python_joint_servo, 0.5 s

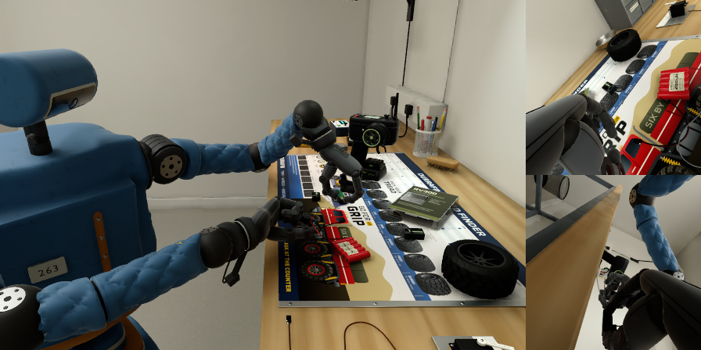R joints 91 -17 -90 72 -28 -6 32, 486 382 955, 67 73 -15, -69 68 24, 10, tips 12 28 123, 25 65 125, 6 45 63, -14 42 57. L joints 4 74 42 116 69 -97 33, 452 534 949, -3 -5 -100, -93 -37 5, 5, tips 18 -31 108, 25 -61 109, 6 -44 75, -13 -40 67. Torso joints 209. Camera 907 -133 1333, -69 63 -37, 68 73 -3
right.servo_j([1.581, -0.291, -1.571, 1.259, -0.488, -0.101, 0.558])
right.gripper.move(0.010)
right.move_thumb(0.012, 0.028, 0.123)
right.move_index(0.025, 0.065, 0.125)
right.move_middle(0.006, 0.045, 0.063)
right.move_ring(-0.014, 0.042, 0.057)
left.servo_j([0.068, 1.286, 0.729, 2.021, 1.197, -1.689, 0.571])
left.gripper.move(0.005)
left.move_thumb(0.018, -0.031, 0.108)
left.move_index(0.025, -0.061, 0.109)
left.move_middle(0.006, -0.044, 0.075)
left.move_ring(-0.013, -0.040, 0.067)
torso.move(0.209)

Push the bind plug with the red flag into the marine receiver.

right.servo_j([1.582, -0.295, -1.572, 1.252, -0.487, -0.098, 0.559])
right.gripper.move(0.000)
right.move_thumb(0.019, 0.053, 0.115)
right.move_index(0.023, 0.040, 0.115)
right.move_ring(-0.013, 0.042, 0.057)
left.servo_j([0.007, 1.190, 0.792, 2.043, 1.137, -1.637, 0.409])
left.gripper.move(0.006)
left.move_thumb(0.017, -0.031, 0.108)
left.move_index(0.026, -0.062, 0.109)
left.move_ring(-0.013, -0.040, 0.066)
